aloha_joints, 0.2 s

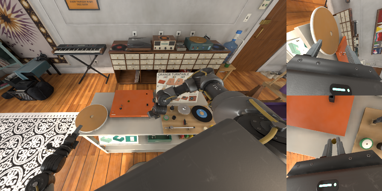R joints 70 41 -112 112 -50 -45 -30, 453 -261 88, 34 0 -94, 1 -100 0, 15. L joints -7 13 11 101 -38 -20 -104, 534 277 127, 85 -37 -38, 10 -59 80, 76. Torso joints 897. Base. Head -24 49. Camera 121 -31 790, 60 -27 -75, -41 -91 0
[-0.115, 0.224, 0.188, 1.762, -0.658, -0.342, -1.811, 0.69, 1.213, 0.714, -1.960, 1.954, -0.878, -0.785, -0.519, 0.13, 0.897, 0.000, 0.000, 0.000, -0.419, 0.854]

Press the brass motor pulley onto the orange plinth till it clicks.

[-0.114, 0.225, 0.188, 1.761, -0.658, -0.341, -1.811, 0.69, 1.250, 0.583, -1.919, 1.841, -0.933, -0.698, -0.540, 0.00, 0.897, 0.000, 0.000, 0.001, -0.418, 0.854]
